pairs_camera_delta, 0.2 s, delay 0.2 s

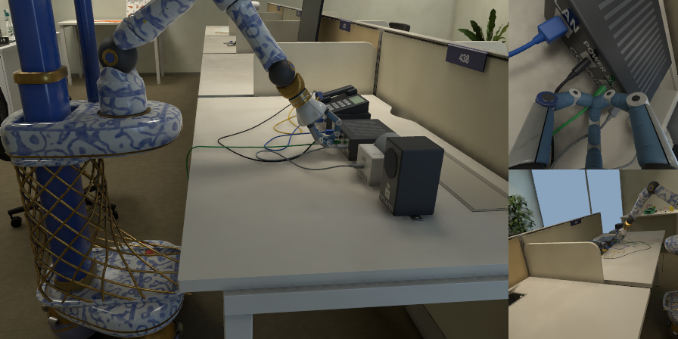R 226 -80 1305, 60 74 30, 40 5 -92, 0, tips 0 -9 133, 4 3 129, -7 7 134. Base. Camera 1195, 0 -93 -37

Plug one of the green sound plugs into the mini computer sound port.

position x=+16 y=-1 z=+1 rotation rx=+0.0 ry=+1.0 rz=-2.5 grip=+28 thumb thumb_x=+0 thumb_y=+26 thumb_z=-25 index index_x=-25 index_y=-15 index_z=-31 middle middle_x=+30 middle_y=-20 middle_z=-41 | base forward=+0 left=+0 turn_left=+0.0
